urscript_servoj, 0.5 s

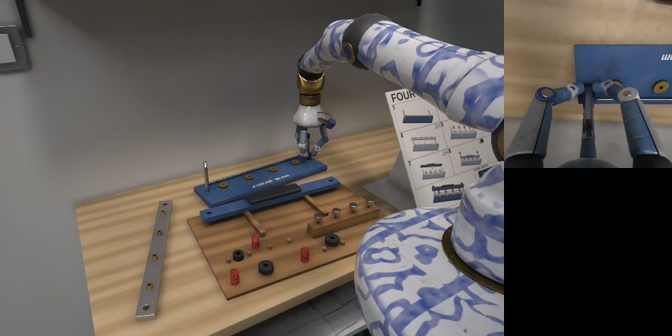R joints 5 73 -20 43 21 66 -83, 688 -132 42, 0 0 -100, 44 90 0, 15, tips 0 -15 146, 14 8 147, -13 8 146. Torso joints 569. Base. Camera -121 462 488, 80 -40 -44, -46 -89 -4
servoj([0.0868, 1.2823, -0.3420, 0.7430, 0.3589, 1.1536, -1.4525])
rq_move(227)
set_thumb([0.000, -0.015, 0.146])
set_index([0.014, 0.008, 0.147])
set_middle([-0.013, 0.008, 0.146])
set_torso([0.569])
set_base([0.000, 0.000, 0.0000])

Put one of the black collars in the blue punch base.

servoj([0.0887, 1.3010, -0.3379, 0.7377, 0.3591, 1.1376, -1.4515])
rq_move(254)
set_thumb([0.000, -0.003, 0.141])
set_index([-0.002, -0.001, 0.137])
set_middle([0.002, 0.002, 0.139])
set_base([0.000, 0.000, 0.0001])
